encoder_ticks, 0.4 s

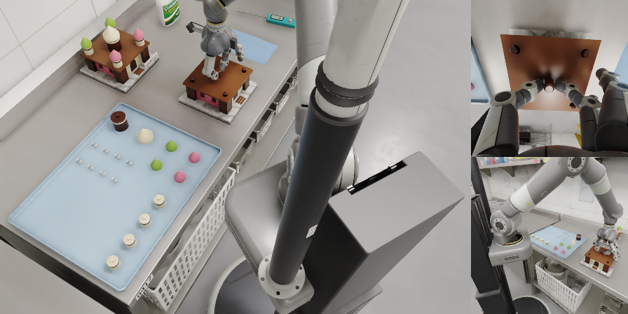R joints 29 44 30 96 -44 55 58, 637 -69 112, 0 0 -100, 52 -85 1, 19, tips 0 -23 175, 30 95 176, 0 20 178, -30 95 176. Torso joints 891. Base. Camera -227 360 1031, 49 -28 -83, -49 -87 1
2376,2552,2391,3144,1552,2672,2711,19,0,-23,175,30,95,176,0,20,178,-30,95,176,891,0,0,2048

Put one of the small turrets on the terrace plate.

2381,2518,2403,3152,1564,2699,2687,36,0,-30,175,30,118,162,0,27,178,-30,116,163,891,0,0,2048
